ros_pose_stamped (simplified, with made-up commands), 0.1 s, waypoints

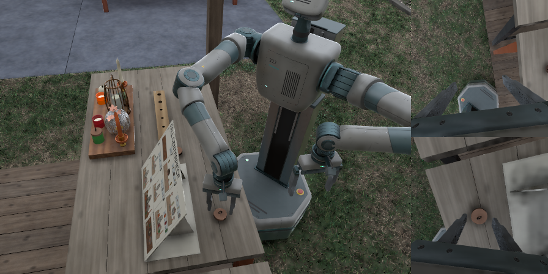R 679 119 50, -1 0 -100, 47 -88 0, 70. L 463 349 146, 0 2 -100, 74 -67 -1, 128. Base. Camera 1237 485 1065, -56 -45 -70, -63 77 2
right_pose: {position: {x: 0.6791, y: 0.1187, z: 0.0502}, orientation: {x: 0.970, y: 0.243, z: -0.004, w: 0.001}}
right_gripper: {position: 0.0702}
left_pose: {position: {x: 0.4632, y: 0.3492, z: 0.1459}, orientation: {x: -0.913, y: -0.407, z: -0.006, w: 0.011}}
left_gripper: {position: 0.1276}
base: {forward: 0.0000, left: 0.0000, turn_left: 0.000}

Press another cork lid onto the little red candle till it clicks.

right_pose: {position: {x: 0.6795, y: 0.1188, z: 0.0221}, orientation: {x: 0.970, y: 0.242, z: -0.002, w: 0.001}}
left_pose: {position: {x: 0.4629, y: 0.3492, z: 0.1457}, orientation: {x: -0.913, y: -0.407, z: -0.001, w: 0.006}}
base: {forward: -0.0003, left: -0.0004, turn_left: 0.000}
